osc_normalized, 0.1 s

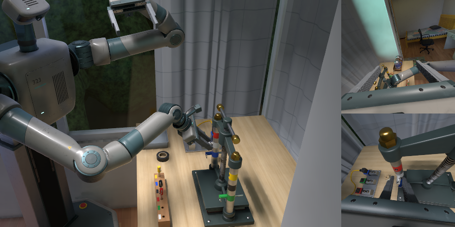R 691 273 968, 41 53 -75, 55 -79 -26, 29. L 429 184 1446, 69 -61 -40, -69 -72 -9, 128. Camera 1070 -728 1756, -42 75 -52, 88 48 -1

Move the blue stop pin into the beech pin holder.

[-0.005, -0.005, -0.001, 0.000, 0.000, 0.000, 0.54, 0.000, 0.000, 0.000, 0.000, 0.000, 0.000, -1.00]
